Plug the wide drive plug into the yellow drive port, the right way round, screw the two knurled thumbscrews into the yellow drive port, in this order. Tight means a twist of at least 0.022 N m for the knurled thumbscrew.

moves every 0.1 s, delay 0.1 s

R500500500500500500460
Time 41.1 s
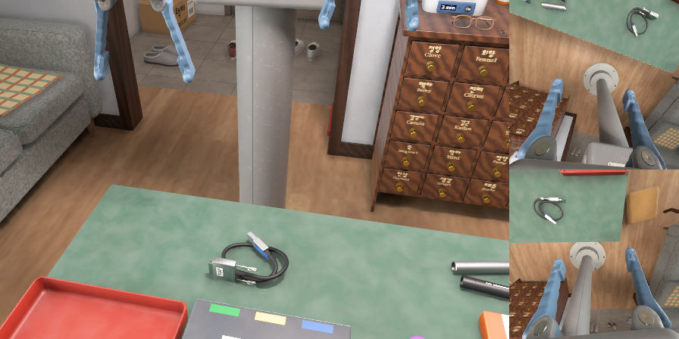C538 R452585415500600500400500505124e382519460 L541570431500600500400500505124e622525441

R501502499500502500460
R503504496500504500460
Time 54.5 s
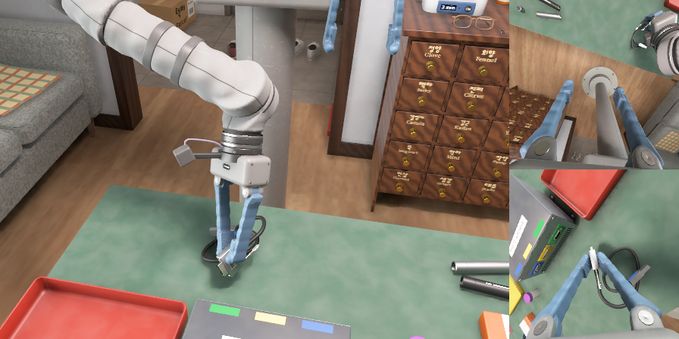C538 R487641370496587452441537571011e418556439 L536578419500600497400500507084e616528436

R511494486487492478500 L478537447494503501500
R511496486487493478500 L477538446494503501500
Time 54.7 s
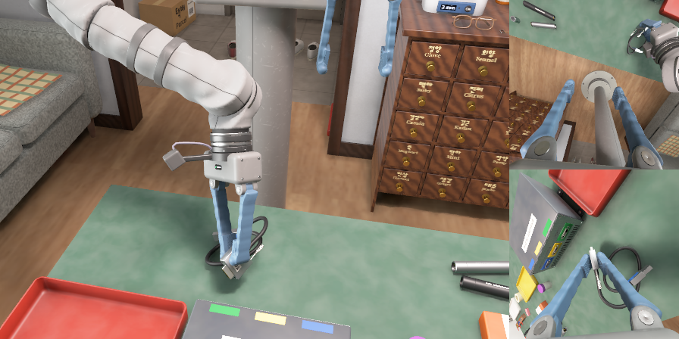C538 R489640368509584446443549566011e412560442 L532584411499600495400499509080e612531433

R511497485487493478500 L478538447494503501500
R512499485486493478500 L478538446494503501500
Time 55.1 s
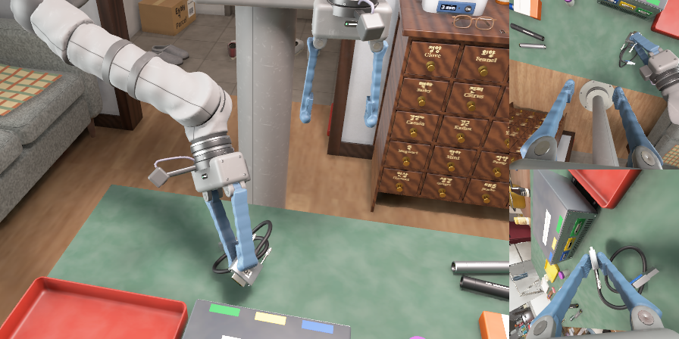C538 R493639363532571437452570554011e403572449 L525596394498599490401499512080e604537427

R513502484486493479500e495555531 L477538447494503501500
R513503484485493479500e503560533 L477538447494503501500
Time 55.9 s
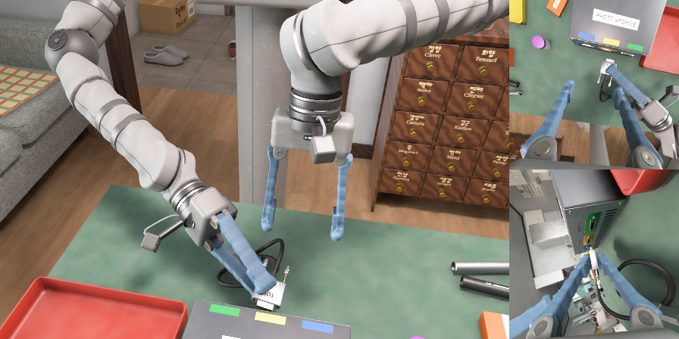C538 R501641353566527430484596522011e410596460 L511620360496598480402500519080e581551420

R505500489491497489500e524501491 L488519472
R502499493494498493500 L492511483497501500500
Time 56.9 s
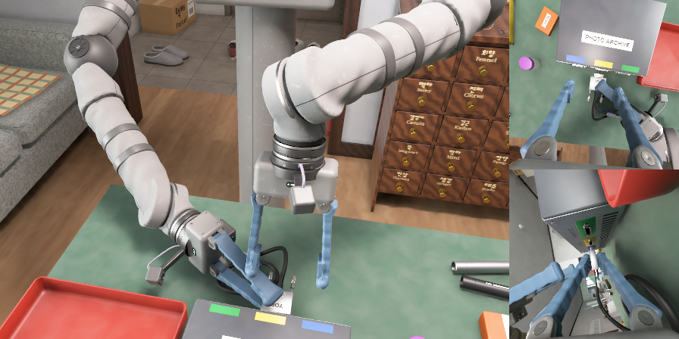C538 R503641350572511431496599511011e417596458 L507626351496597476402500520080e574554419

R498501495497502501500
R498501493
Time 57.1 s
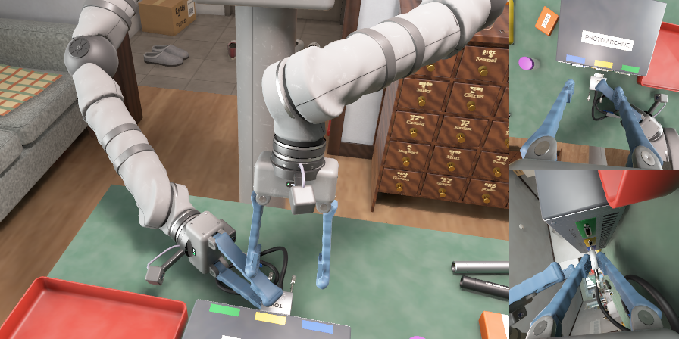C538 R503641349571511430495599510011e417597458 L507626351496597476402500520080e574554419

R497501493
R497500492
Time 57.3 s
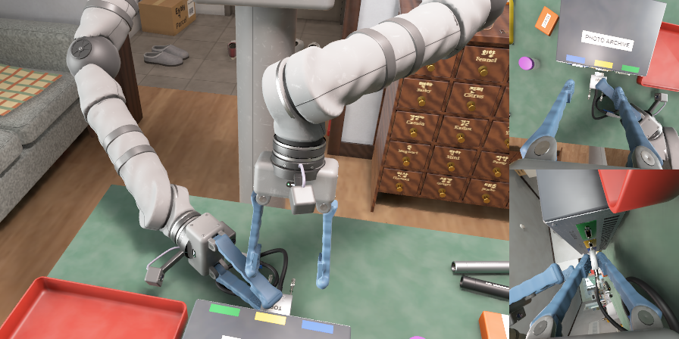C538 R503641348570510430495599509011e419597458 L507626351496597476402500520080e574554419

R497500492
R499499492
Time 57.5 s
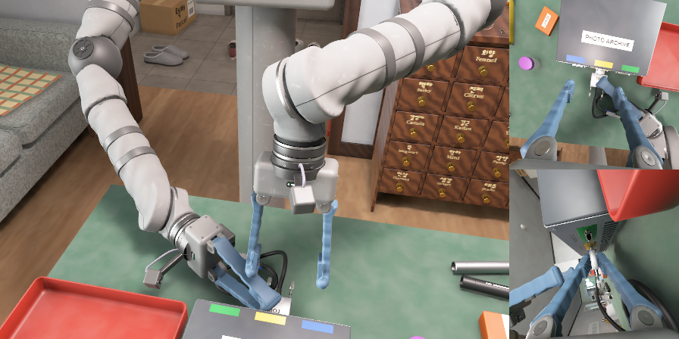C538 R502641347570510430495599509011e419596457 L507626351496597476402500520080e574554419

R498500491
R498500489
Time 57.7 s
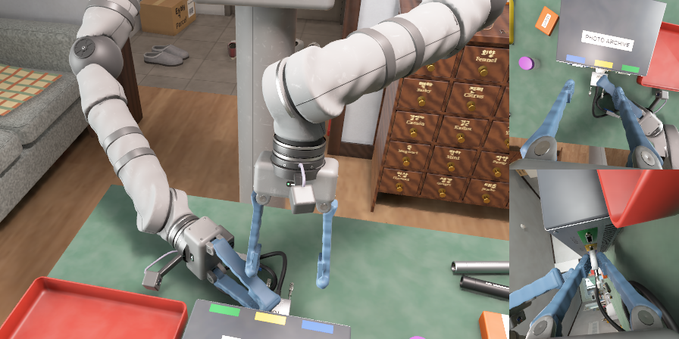C538 R502641347571510430495600508011e420596456 L507626351496597476402500520080e574554419

R498500487
R498500486500502500500
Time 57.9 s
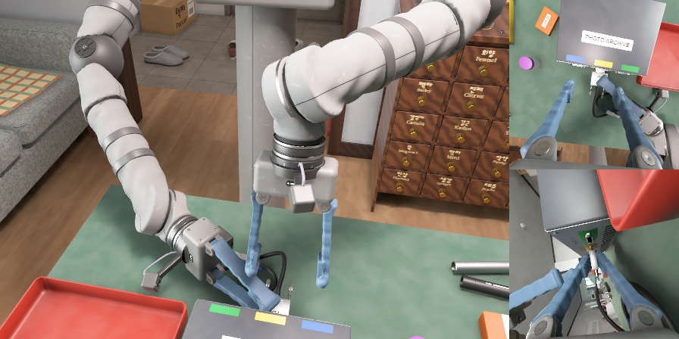C538 R502641346571509430495600508011e421596456 L507626351496597476402500520080e574554419

R498500488
hold
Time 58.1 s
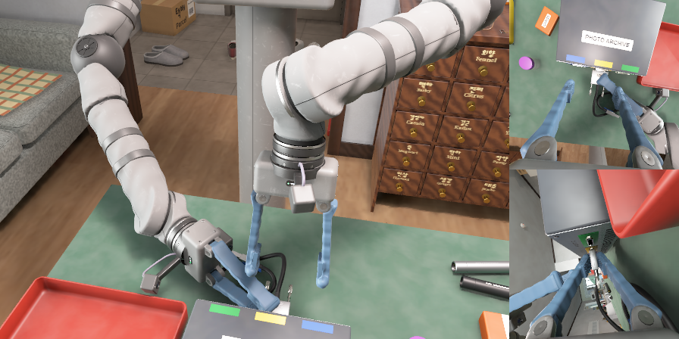C538 R502641345571509430495600508011e421595455 L507626351496597476402500520080e574554419

R499500492
R500500495
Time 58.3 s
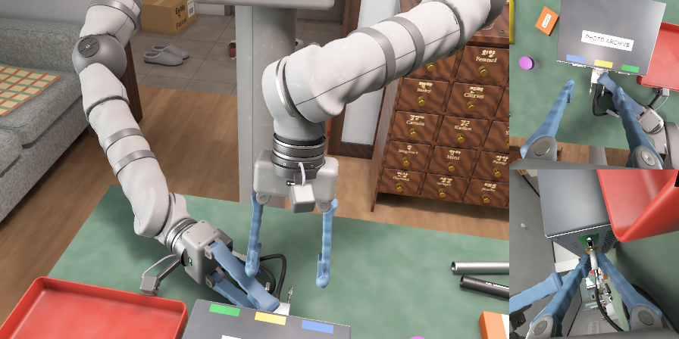C538 R502641345571509430495600508010e422596455 L507626351496597476402500520080e574554419

R500500499
hold
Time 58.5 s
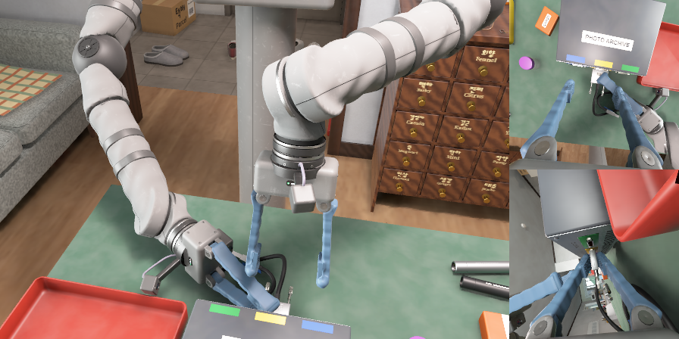C538 R502641345571509430495600508010e421596456 L507626351496597476402500520080e574554419

hold
hold
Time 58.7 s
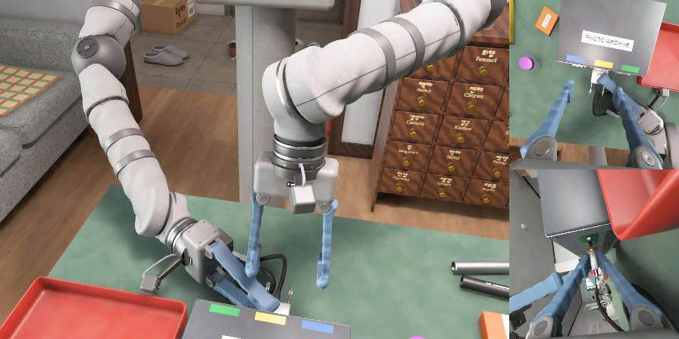C538 R502641345570509429495600508011e421596456 L507626351496597476402500520080e574554419

hold
R500500500500500500514 L500500500500500500460
L500500500500500500460
L500500500500500500460
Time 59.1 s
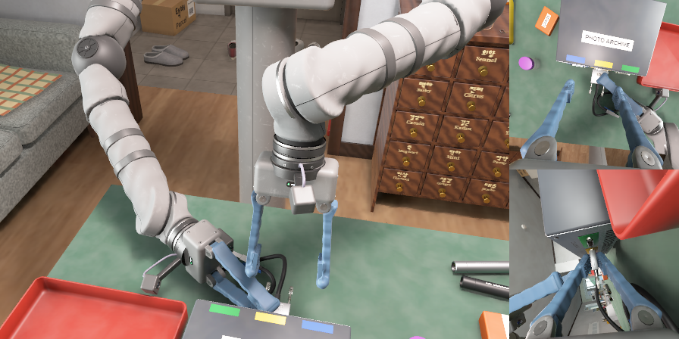C538 R502641345570509429495600508011e421596456 L507626351496597476402500520080e574554419

hold
L500500500500500500460
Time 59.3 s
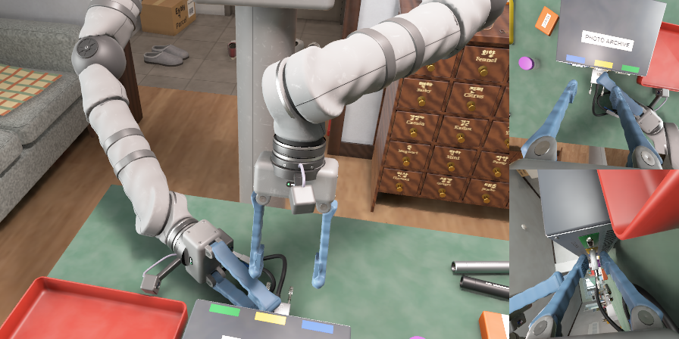C538 R502641345570509429495600508025e421596456 L507626351496597476402500520043e574554419

L500500500500500500484
hold
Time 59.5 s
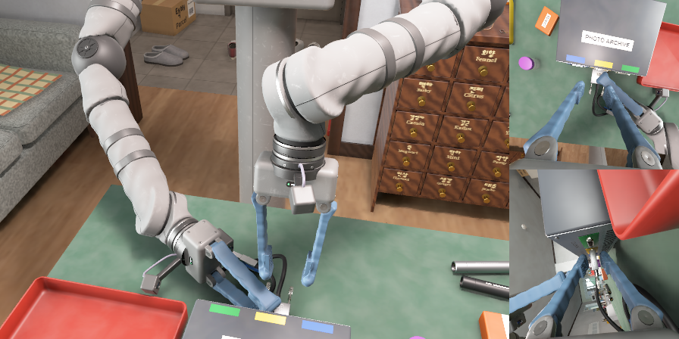C538 R502641345570509429495600508025e421596456 L507626351496597476402500520035e574554419

hold
R500500500501500500500
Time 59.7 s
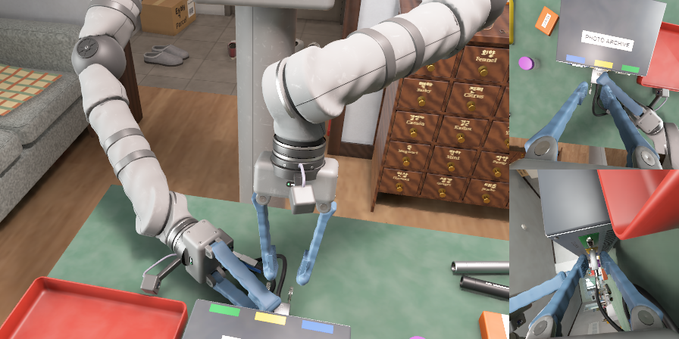C538 R502641345570509429495600508025e421596456 L507626351496597476402500520027e574554419

R497500502502500502500 L500503503
R493500505504500504500 L500507507
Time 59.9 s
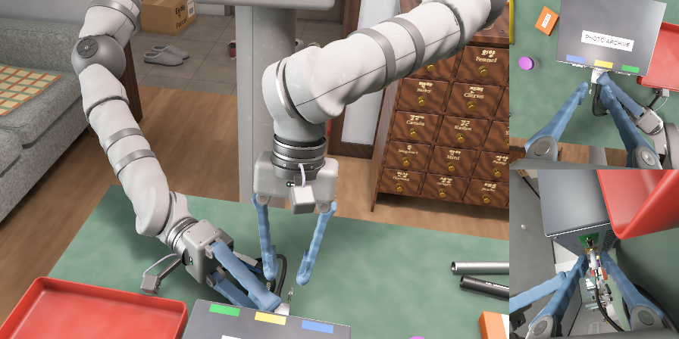C538 R502641345570510429495599509025e421596456 L507627351496597476402500520027e574554419

R486499510507500507500 L499514514
R479498516509500509500 L499520520
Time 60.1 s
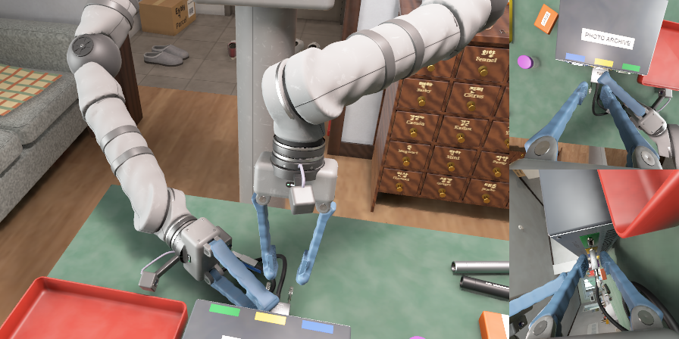C538 R500641346570514430492599512025e417594456 L507628353496597476402500520027e575555419

R471494521510500510500 L499525525
R467490526510500510500 L498528527
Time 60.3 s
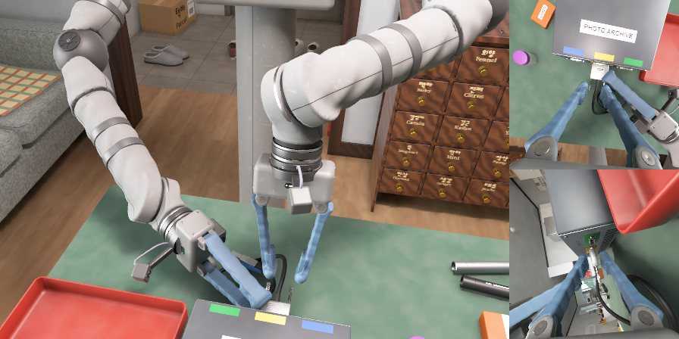C538 R496641349568522430487598517025e409592457 L506632356496597476402500520027e577557420

R464484528508499508500 L499529524
R465479528505499505500 L498527519
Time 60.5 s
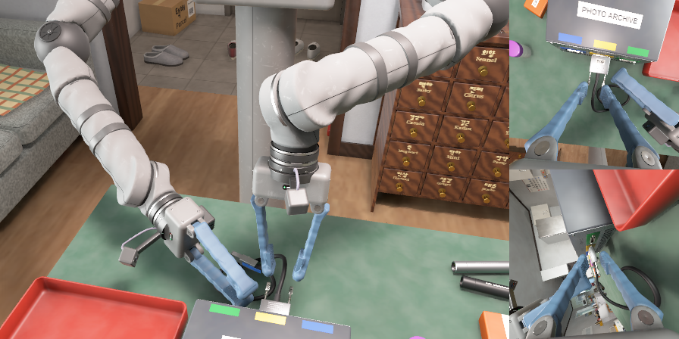C538 R490639354567529431482596522025e400588460 L506637360496597476402501520027e578560421

R470480524 L498523511
R477483518 L498518503
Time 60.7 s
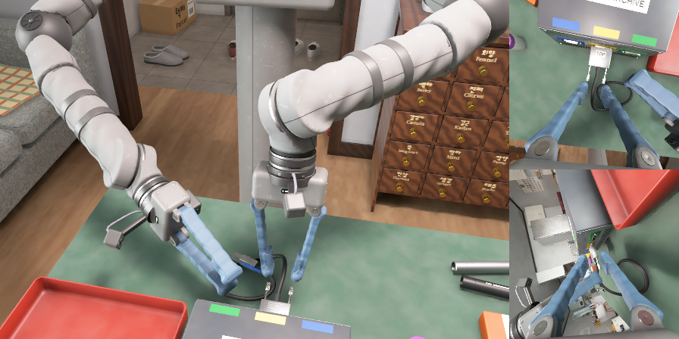C538 R485635358566531432480595524025e392585463 L506641363496597476402501520027e579562421

R487489510 L499512497
R493495505 L499506493
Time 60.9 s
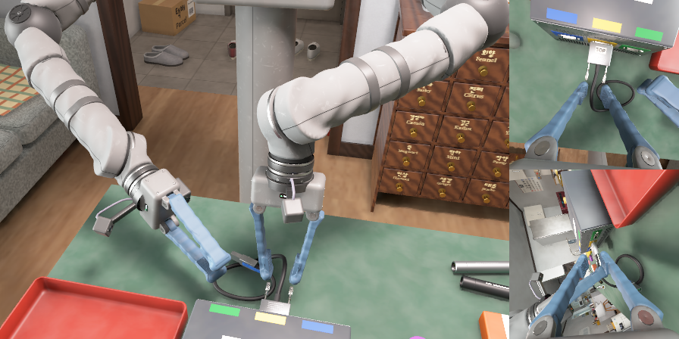C538 R482633360567532432479595524025e389583465 L506643363496597476402501520027e578563421

L498502492
L498500492
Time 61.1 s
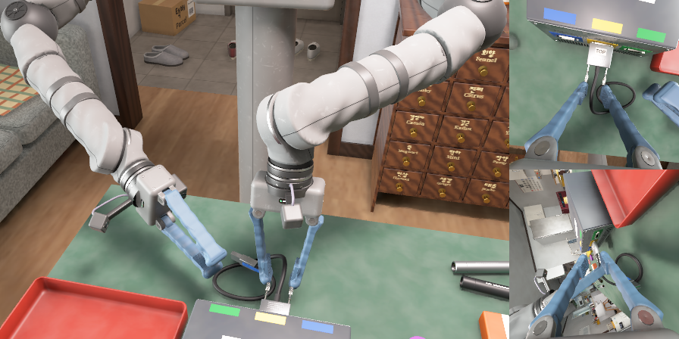C538 R481633361567532433479595524025e388583465 L505644362496597476402500520027e577563421

L499500493
L499500494
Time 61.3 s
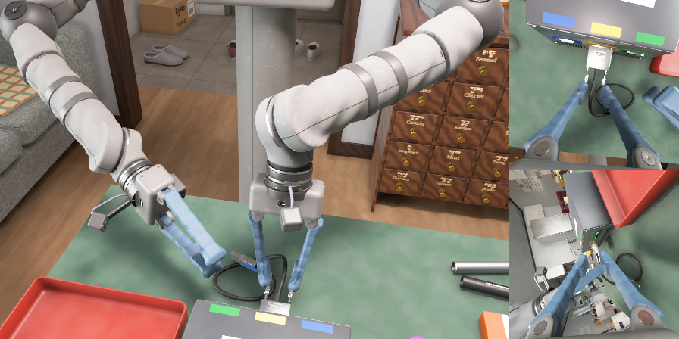C538 R481633361567531433479595524025e388583465 L505644360496597477402500520027e576563421

hold
hold
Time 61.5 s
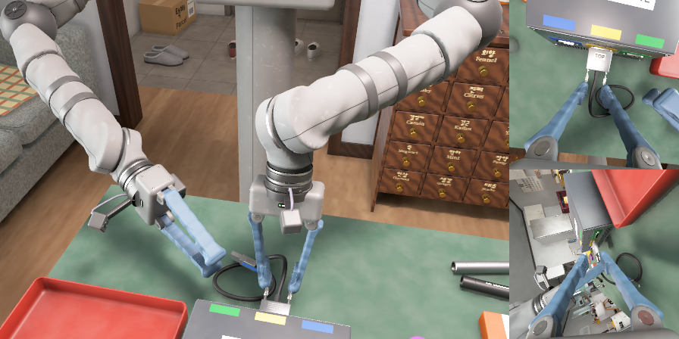C538 R481633361567531433479595524025e388583465 L505644360496597477402500520027e576563421

hold
L500500500
L501500502500500501521
hold
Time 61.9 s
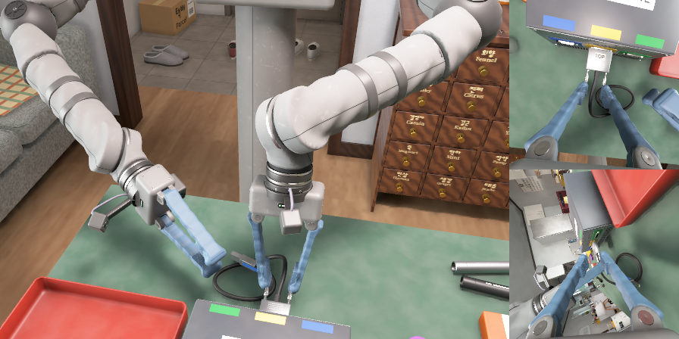C538 R481633361567531433480595524025e388583465 L505644360496597477402500520027e576563421

hold
L500500502500500500500
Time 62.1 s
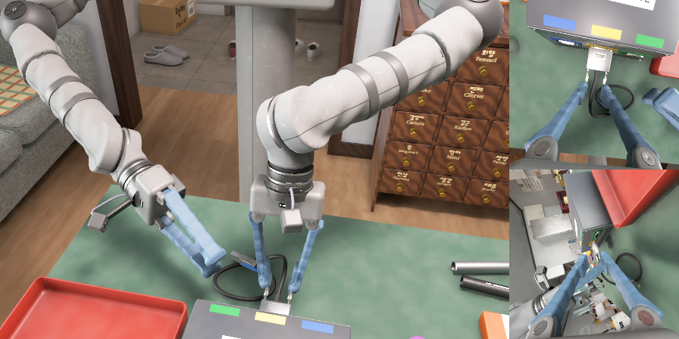C538 R481633361567531433480595524025e388583465 L505644360495597477402500520032e577564421

hold
hold
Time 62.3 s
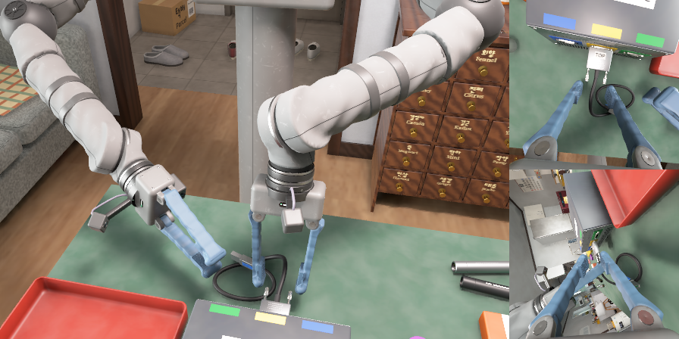C538 R481633361567531433480595524025e388583465 L505644361495597477402500520048e577564421

L500500498
L498499491
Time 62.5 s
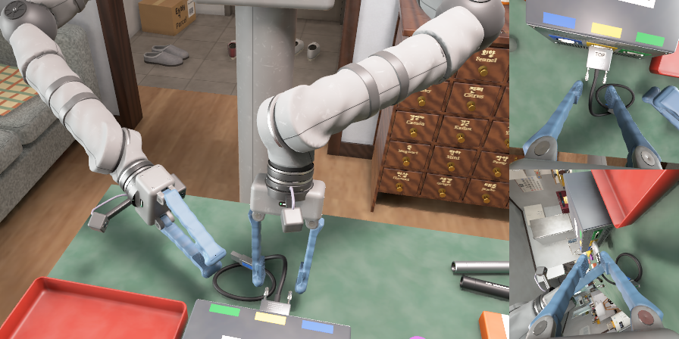C538 R481633361567531433480595524025e388583465 L505644361495597477402500520048e577563421

L497497484e488502499
L502495483
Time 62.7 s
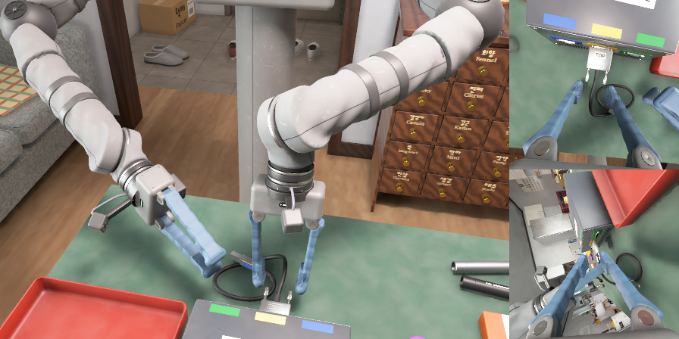C538 R481633361567531433479595524025e388583465 L505644359495597477402500520048e575563421

L508496486
L510507491
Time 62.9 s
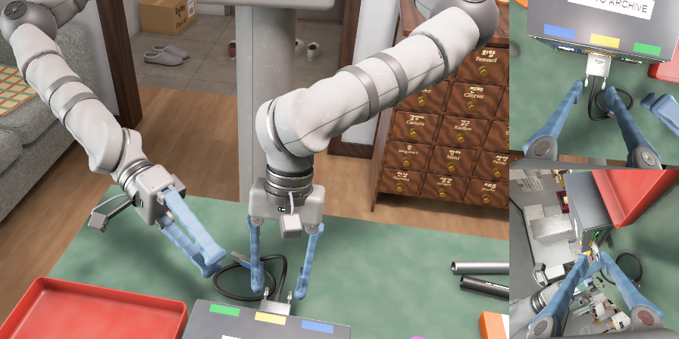C538 R481633361567531433480595524025e388583465 L505643357495597477402500520048e574564421

L508518495
L509524496
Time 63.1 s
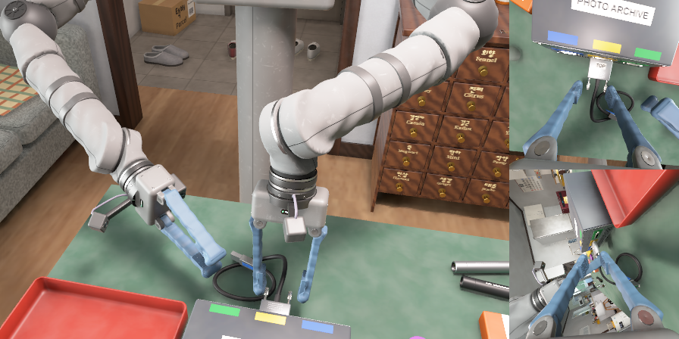C538 R481633361567531433480595524025e388583465 L506643356494597477402499521049e574564421

L507525498
L493517500
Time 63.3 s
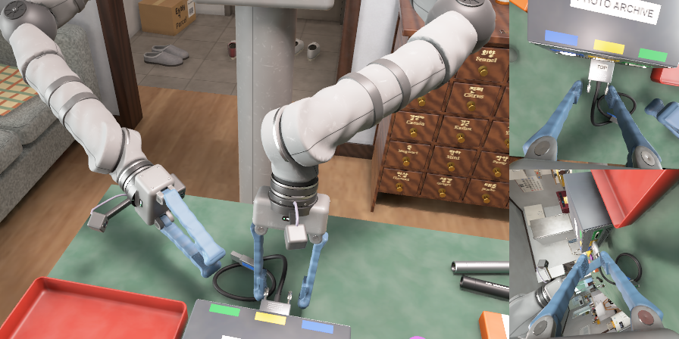C538 R481633361567531433480595524025e388583465 L506647355494597477402499521049e574566422

L481509501
L480494502
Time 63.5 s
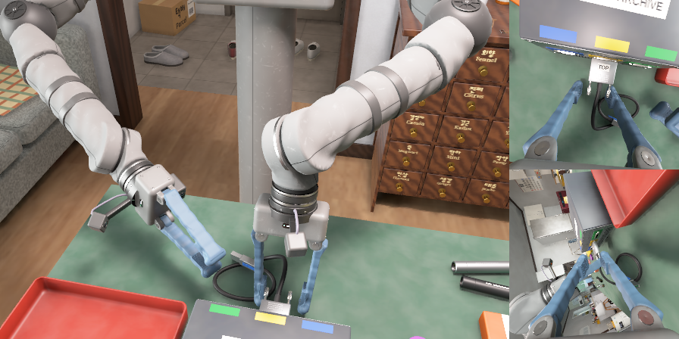C538 R481633361567531433479595524025e388583465 L506649355495597477402500520048e571567422

L486479502
R500500500 L495474500
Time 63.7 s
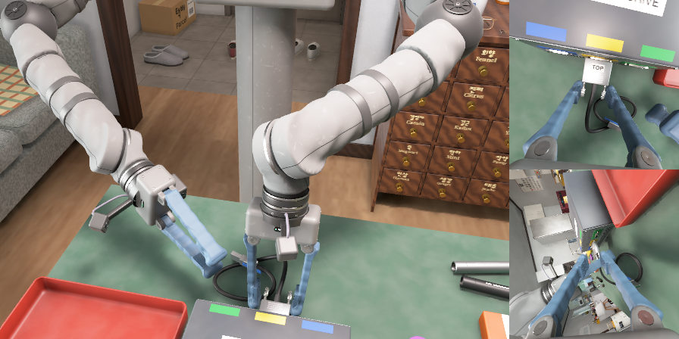C538 R481633360567531433480595524025e388583465 L503649355496597477402500520049e569566421

L497475500
L507483500
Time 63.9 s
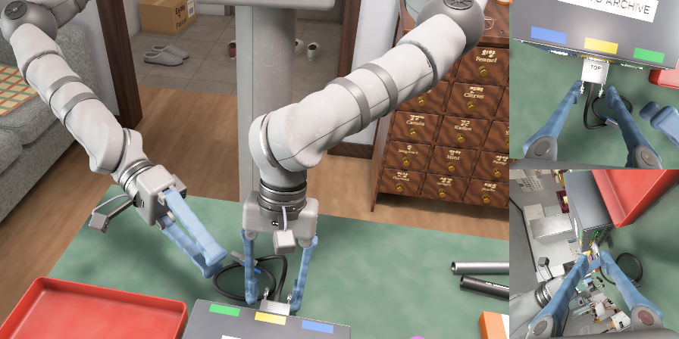C538 R482633360567531433479595524025e388583465 L503645355495597477402500519049e570564421

L517491499
L518504499
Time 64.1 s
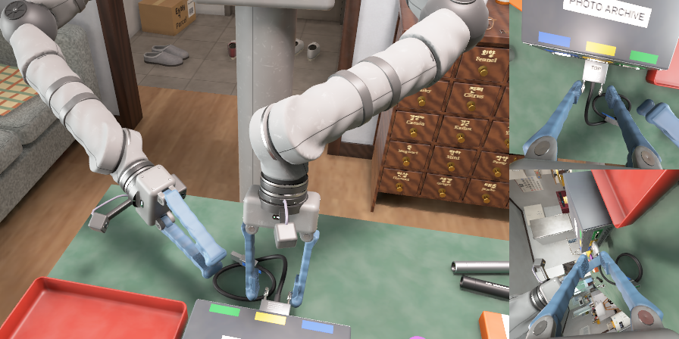C538 R481633360567531433480595524025e388583465 L503643355495597477402500520048e572563420

R500500500 L516520498e509513505
L510527499
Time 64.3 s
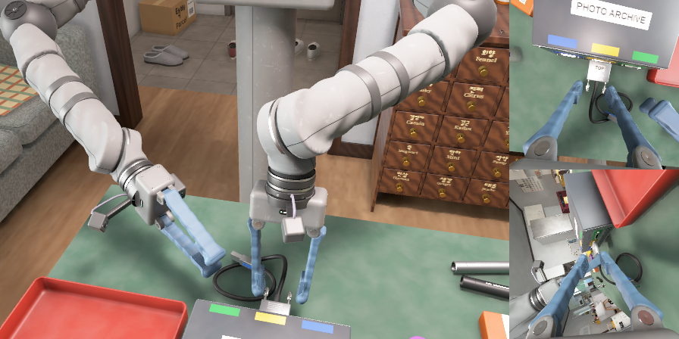C538 R481633361567531433480595524025e388583465 L505642355494597476402499521049e574564421

L508527499
R501500500 L493518500
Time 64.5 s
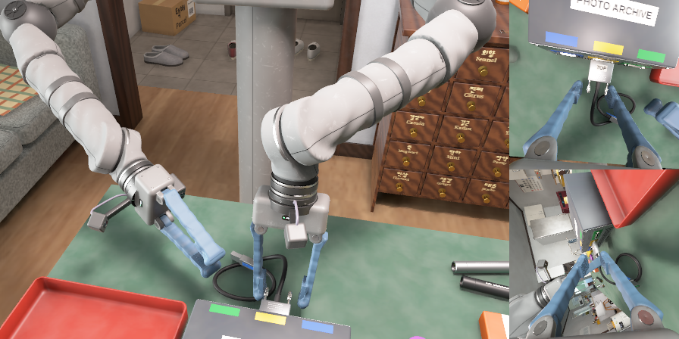C538 R481633361567531433480595524025e388583465 L506647355494597477402499521049e574566422

R500500500 L480509502
L479494502
